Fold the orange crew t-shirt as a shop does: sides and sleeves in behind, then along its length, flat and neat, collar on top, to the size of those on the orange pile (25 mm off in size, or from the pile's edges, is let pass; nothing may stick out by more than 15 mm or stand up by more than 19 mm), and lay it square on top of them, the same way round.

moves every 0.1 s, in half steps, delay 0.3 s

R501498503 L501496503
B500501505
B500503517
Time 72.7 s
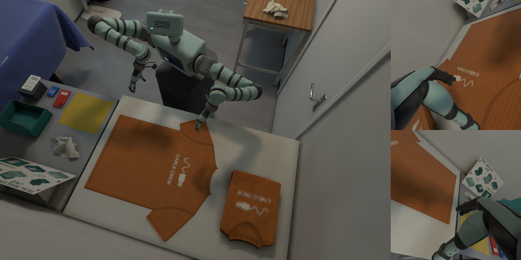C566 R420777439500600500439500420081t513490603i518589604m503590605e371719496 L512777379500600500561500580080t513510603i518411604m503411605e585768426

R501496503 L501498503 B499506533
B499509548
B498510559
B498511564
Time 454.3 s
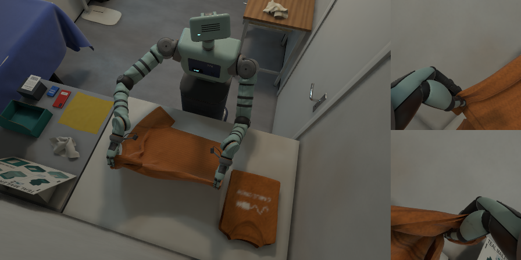C566 R403770319483582446476443421000t511527606i515540604m506537605e406761433 L527778296485585450526552581000t511470605i518458605m504456606e571794390

hold
R501500498 L500504496
R500506493 L498516487
R501508491 L497520485
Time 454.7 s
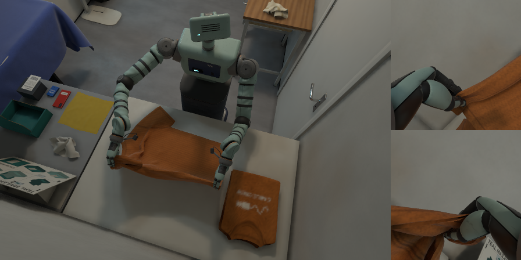C566 R403770319483583446476444421000t511527606i515540604m506537605e406761433 L527779296485585450526552581000t511470605i518458605m504456606e571794390

R501508491 L498518483
R500506493 L498518483
R500506493 L499518486
R501506491 L498518487
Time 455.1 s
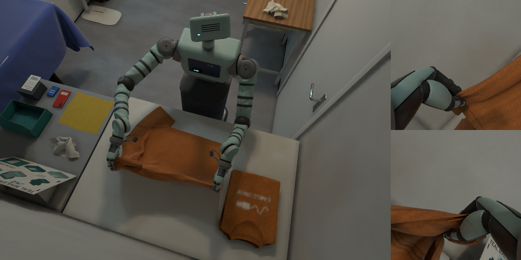C566 R403772317483583446476444421000t511527606i515540604m506537605e407761432 L526783293485585450526552581000t511470605i518458605m504456606e571794390

R501506491 L496518486
R501506491 L497518485
R500508493 L497520485
R500508493 L497520485
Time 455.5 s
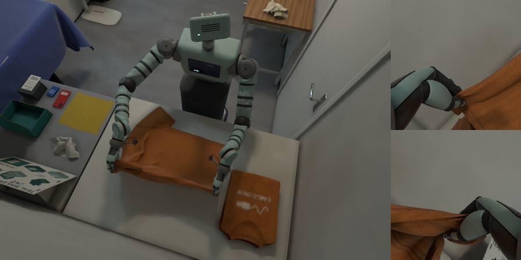C566 R402774314483583446476444421000t511527606i515540604m506537605e409761430 L526787290485585450526552581000t511470605i518458605m504456606e570793389

R500506493 L497518485
R501506491 L499516486
R500508493 L499518486
R500508493 L499520486
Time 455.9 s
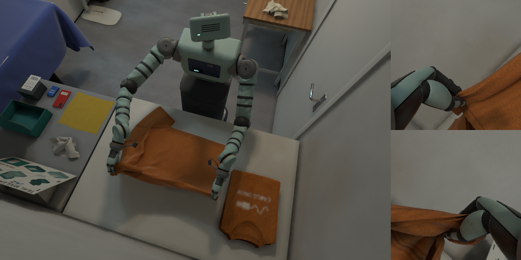C566 R402777312483583446476444421000t511527606i515540604m506537605e411762428 L525792285485585450526552581000t511470605i518458605m504456606e570792388

R502510492497502501500 L498520487
R502510492 L498518487
R501510494497500501500 L500518488
R501508494 L501520487
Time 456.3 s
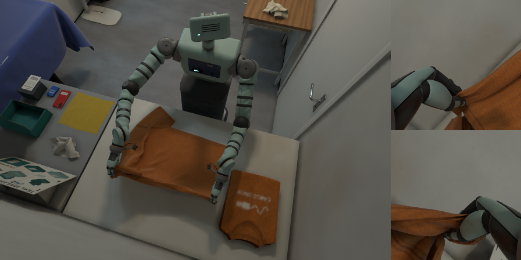C566 R402780309483582446476443421000t511527606i515540604m506537605e414761426 L524798281485585450526552581000t511470605i518458605m504456606e569790387

R500510493497500501500 L498520487
R502510492 L498518487
R501510494497500501500 L500518488
R501510494 L500518488
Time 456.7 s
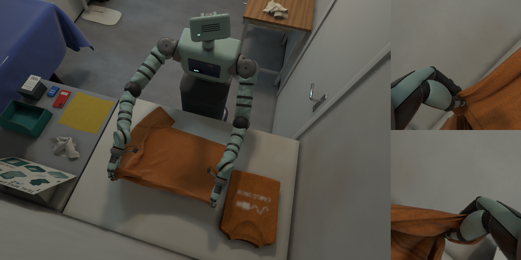C566 R401783306483581444476442422000t511527606i515540604m506537605e417762424 L524803277485585450525552581000t511470605i518458605m504456606e567787385

R502510492497500501500 L500520488
R502510492 L498518487
R502508497 L500516488
R502502501 L502508497
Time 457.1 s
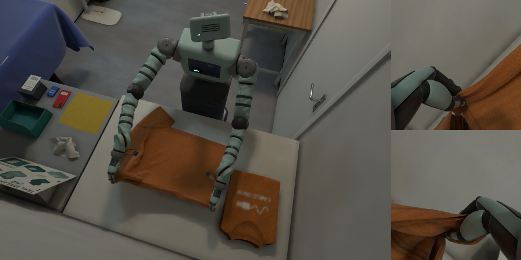C566 R401786304482580443476440423000t511527606i515540604m506537605e421762421 L523808274484585450526552581000t511470605i518458605m504456606e565783383

hold
R505494507499500502500
R505494507
hold
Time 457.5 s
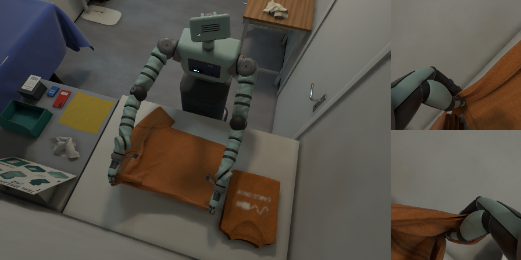C566 R401788302482580443476440424000t511527606i515540604m506537605e426761418 L523812271484585450526552581000t511470605i518458605m504456606e561776380

hold
hold
hold
hold
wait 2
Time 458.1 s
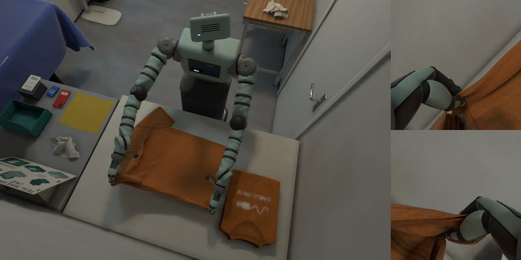C566 R401788302482580442477439424000t511527606i515540604m506537605e426761418 L523812271485585450526552581000t511470605i518458605m504456606e561776380

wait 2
R508496523 L500494512502500501500
R511494536 L501494514503500499500
R511492541498500499500 L500494516503500499500
R511492541 L500494516503500499500
R510492538 L503494515503500499500
R510492538 L503496515503500499500
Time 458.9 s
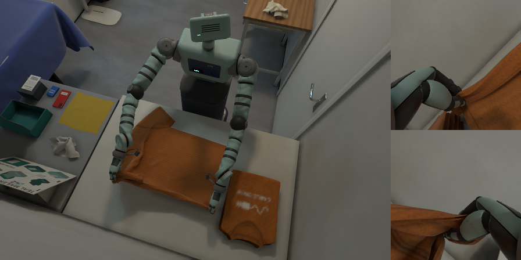C566 R402788306481580442477439424000t511527606i515540604m506537605e420765422 L523812272485586451526551582000t511470605i518458605m504456606e562777381

R511492536 L501496514503500499500
R511494536e479508525 L501496514504500498500
R510498538 L501496514505500499500
R511504541 L503496515505500499500
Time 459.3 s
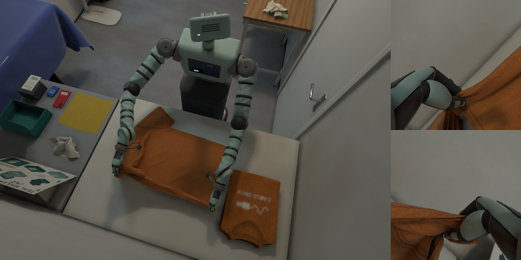C566 R404787313482579442476439424000t511527606i515540604m506537605e413771430 L523812274485587453526549583000t511470605i518458605m504456606e563781382

R513506542 L503498515505500499500
R512504539 L503498515505500499500
R512504539 L503498515505500499500i495529481
R512506539 L503498515507500500500
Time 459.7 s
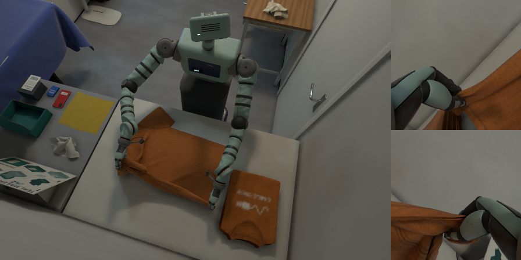C566 R407787322482579442476439424000t511527606i515540604m506537605e408774437 L523812277487589457526545585000t511470605i518458605m504456606e564783383

R510506538 L503498515507500500500
R510506538 L503500515506500497500
R511510536 L501502514506500497500
R511514534e493512521 L502502513505500499500
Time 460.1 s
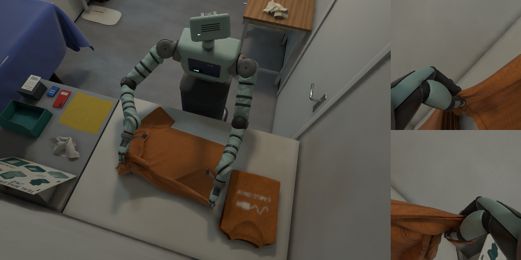C566 R409789330482579442476439424000t511527606i515540604m506537605e404778444 L523812280487591461527541587000t511470605i518458605m504456606e565785384

R510516531e493510521 L504502514505500499500
R508516530 L504502514505500499500
R508516530 L504502514505500499500
R510518531 L504504514508500498500
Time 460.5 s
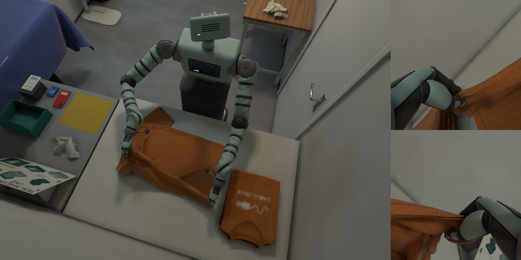C566 R411792338482579442476439424000t511527606i515540604m506537605e402782451 L524814282489593465527536589000t511470605i518458605m504456606e565786385

R512516532 L502504513508500498500
R510516531 L502502513505500499500
R509524528 L505504512505500499500
R508532526 L504504509
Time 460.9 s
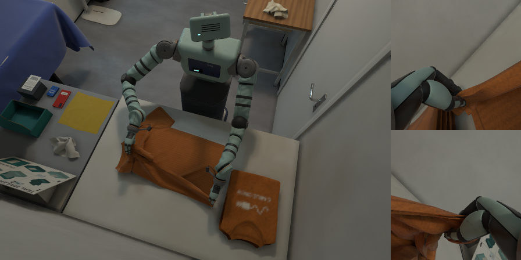C566 R413797344482579442477439424000t511527606i515540604m506537605e401785456 L524815285491595470528531591000t511470605i518458605m504456606e565788386

R508534526 L504504509504500498500
R508534526 L504504509505500499500
R508534526e505516519 L504506509
R508530523e503514518 L503506511503500499500
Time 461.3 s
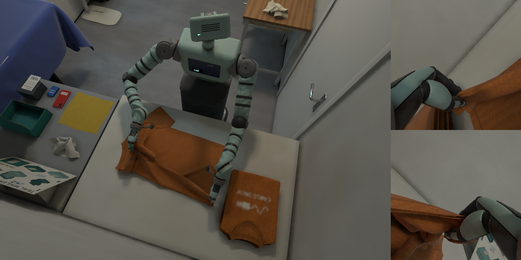C566 R415802350482579442477439424000t511527606i515540604m506537605e401790462 L525817286491596473528528592000t511470605i518458605m504456606e566789386

R505518515e504510509
R503504506e503502499 L502498504
hold
hold
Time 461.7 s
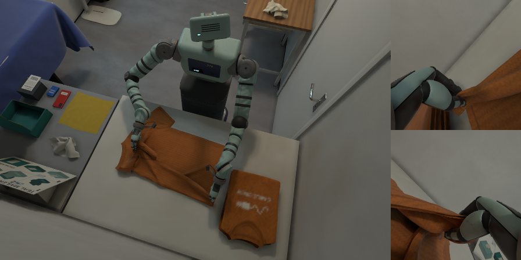C566 R416811355482579442477439424000t511527606i515540604m506537605e403794468 L525819288493597476528525593000t511470605i518458605m504456606e566790387

hold
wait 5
B496499500
B485497500
L501492505500500500500 B471495499
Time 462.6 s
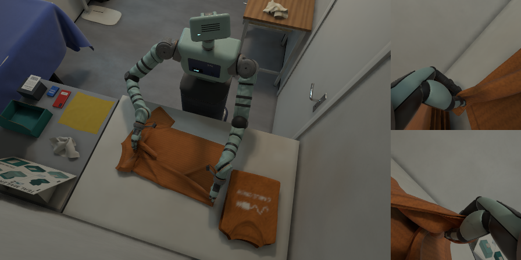C566 R417811355482579442476439424000t511527606i515540604m506537605e403794468 L525819288493597476528525593000t511470605i518458605m504456606e566790387

R502490513498500499500 B458492498
L503484515 B450490498
B447490499
B450491499
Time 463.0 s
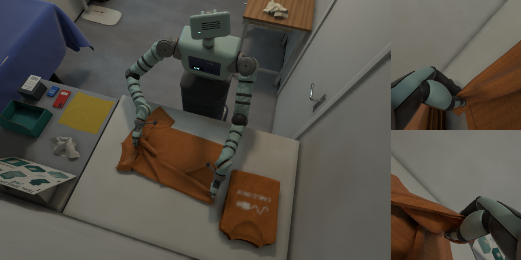C566 R417812361482580443476440424000t511527606i515540604m506537605e403794475 L526820293493597477529524593000t511470605i518458605m504456606e567790394

B459493498
B472495499
B488497500
hold
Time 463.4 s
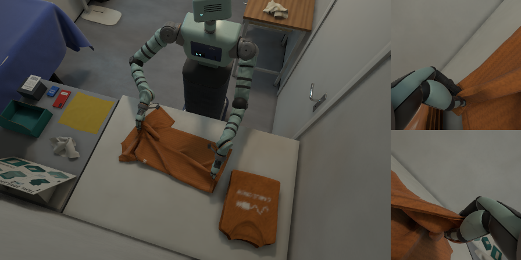C566 R419810386482579442476439425000t511527606i515540604m506537605e406794498 L527818319493597476529525592000t511470605i518458605m504456606e568790416

hold
hold
hold
hold
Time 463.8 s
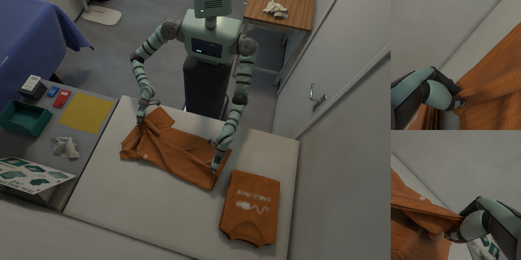C566 R419812392482580442475440424000t511527606i515540604m506537605e407794505 L528819325493597477529524592000t511470605i518458605m504456606e569789423

hold
hold
hold
hold
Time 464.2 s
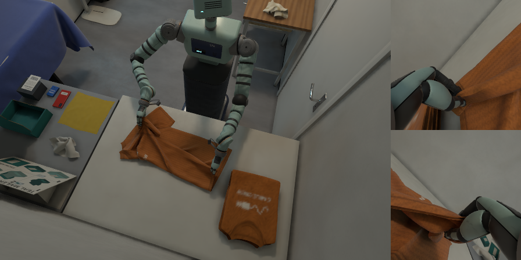C566 R420811393482579442476439424000t511527606i515540604m506537605e407794506 L528818325492597476529525592000t511470605i518458605m504456606e569790423

hold
hold
hold
R496478491 L501472510497500501500
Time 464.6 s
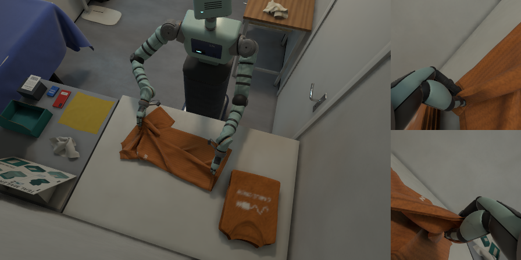C566 R420811392482580442476439424000t511527606i515540604m506537605e407794505 L528819325493597477529525592000t511470605i518458605m504456606e569789423

R490458481 L499446518495500501500
R490450478 L498438520
R490450478 L498438520496500502500
R490450478 L498438520495500501500
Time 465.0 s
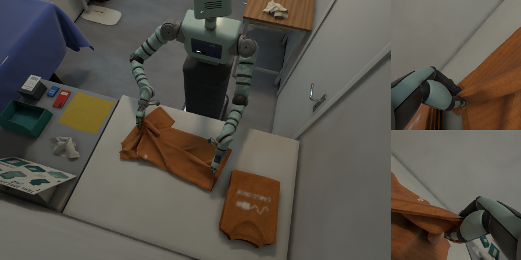C566 R419810392482579442476439424000t511527606i515540604m506537605e406793504 L528816325492597476529525592000t511470605i518458605m504456606e569790424

R490450478 L498438520495500501500
R488450477e491466472 L498438520495500501500
R490450478 L498438520
R490452478500498500500 L498438520497500501500
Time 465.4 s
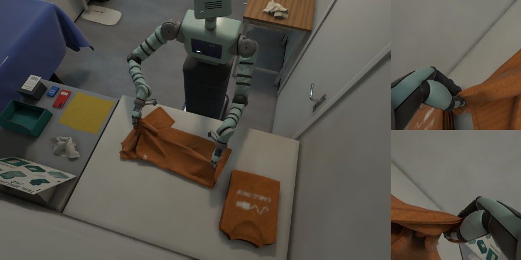C566 R416799386482580442476439424000t511527606i515540604m506537605e404788499 L527803329491596472529529591000t511470605i518458605m504456606e570792425

R489452480 L498438520495500501500
R484452484499498502500 L494438522492498502500
R479452488499496502500 L490440526492496502500
R475454491500494500500 L489440528492496502500
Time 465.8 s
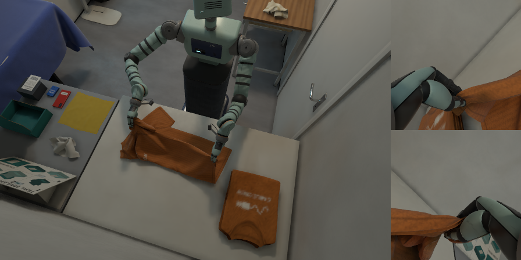C566 R413788380482580442476440424000t511527606i515540604m506537605e402781493 L526789334490594468528533590000t511470605i518458605m504456606e569791425

R475454491500494500500 L489440528492496502500
R476454489500494500500 L487440527492496502500
R478454490500494500500 L488440525492498502500
R478454490500494500500 L490440526490498501500e491486492
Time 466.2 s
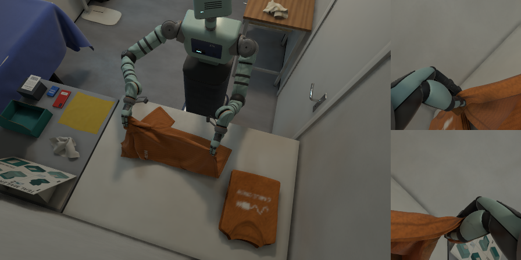C566 R409780377484580442479440423000t511527606i515540604m506537605e400773491 L524777338489592463526539588000t511470605i518458605m504456606e565791425

R478454490500494500500 L490440526490496501500e505482487
R478454490500496500500 L490440526491496504500e499480486
R478454490500496500500 L489440528491496504500e486480492
R475454491499494502500 L489440528492496502500
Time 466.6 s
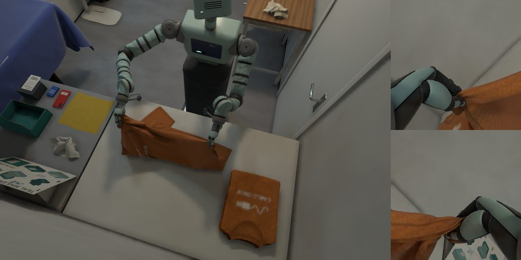C566 R403770374487580441482440422000t511527606i515540604m506537605e398765489 L521763344489589455523546586000t511470605i518458605m504456606e562788424

R475454491497494501500 L489438528492496502500e488474489
R478456490500494500500 L489440528492496502500e500472484
R480454491500494500500 L491442527492496502500
R489452503 L496444530492498502500
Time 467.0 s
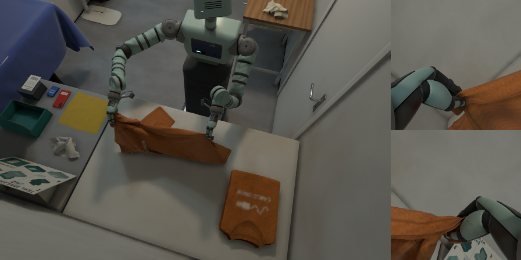C566 R397760371489580441486440422000t511527606i515540604m506537605e398757487 L518750349489585449519552583000t511470605i518458605m504456606e559784422

R498452515497498501500 L499446534495498501500e489476491
R502450520497496501500 L502446536495496501500e498470487
R502452520 L504444537e490472490
R505452519498496499500e496476507 L502446536496498500500e483472493
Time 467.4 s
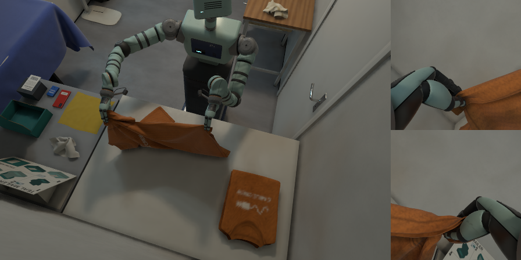C566 R393751370491580440488439421000t512527606i515540604m506537605e398750486 L515738355489582444516558580000t511470605i518458605m504456606e556779420

R503452518497496501500 L502448536496496500500e492468491
R502452520 L502448536495496501500e489466491
R504452521500496500500 L502448536495496501500e480470498
R502454520498496499500 L502446536e485464494
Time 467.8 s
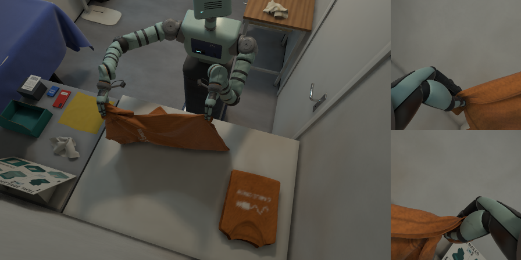C566 R393741374493579438490438422000t512527606i515540604m506537605e396745488 L515726363490580440514561578000t511470605i518458605m504456606e554772418

R502450520497496501500 L504446537496498500500e488460493
R503452518 L504448537495496501500e479466500
R503452518498496499500 L502446536495496501500
R502454520 L502448536496496500500
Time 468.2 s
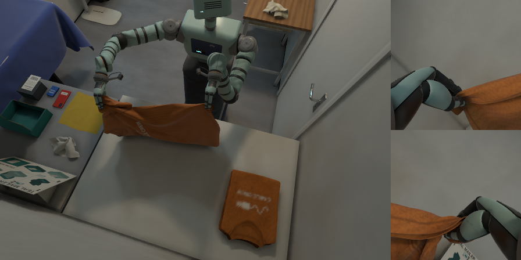C566 R393731378494578437492437423000t512527606i515540604m506537605e395741491 L515715370491578437512563577000t511470605i518458605m504456606e550764417

R502452520497498501500 L502448536496496500500
R503450518497496501500 L502446536495496501500
R503456518 L503450534
R505472512499498502500 L504470521497498501500
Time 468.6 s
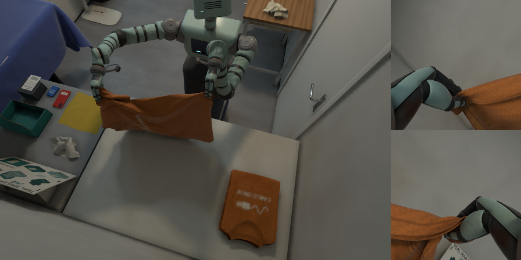C566 R393721381496577436494436423000t512527606i515540604m506537605e395737492 L515704378492575434509566574000t511470605i518458605m504456606e543757418

R504488505 L504488509
hold
hold
L503498502
